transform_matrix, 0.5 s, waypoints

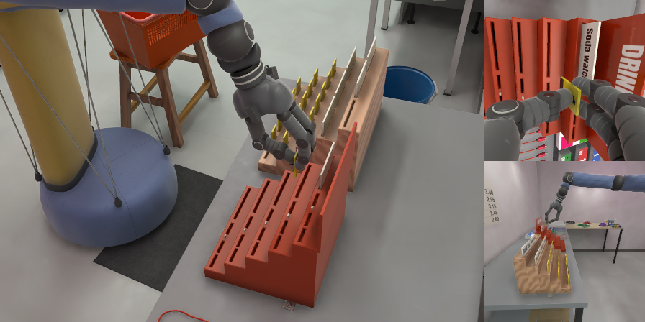R 842 -795 251, 41 -6 -91, 89 -17 41, 0, tips 0 -1 172, 15 19 180, -15 19 180. Base. Camera 938 -1644 1054, -16 71 -69, 98 18 -4
matrix: 0.181 0.895 0.408 0.842 0.983 -0.170 -0.064 -0.795 0.012 0.413 -0.911 0.251; gripper: 0.000; thumb: 0.000 -0.001 0.172; index: 0.015 0.019 0.180; middle: -0.015 0.019 0.180
base: 0.000 0.000 0.000

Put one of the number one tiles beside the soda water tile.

matrix: 0.181 0.890 0.418 0.878 0.983 -0.167 -0.070 -0.836 0.007 0.424 -0.906 0.242; thumb: 0.000 0.008 0.167; index: 0.015 0.011 0.179; middle: -0.015 0.011 0.178
